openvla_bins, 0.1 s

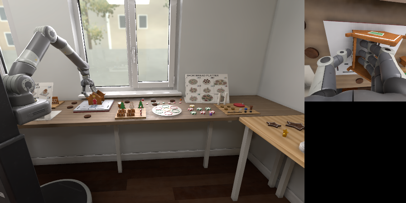R -590 -48 1459, 10 94 32, 99 -11 3, 21, tips 0 -24 176, 30 21 178, 0 21 178, -30 21 178. Base. Camera 505, -1 -95 -32

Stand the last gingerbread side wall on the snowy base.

128 128 128 128 128 128 37 128 128 128 128 128 128 128 128 128 128 128 128 128 128 128
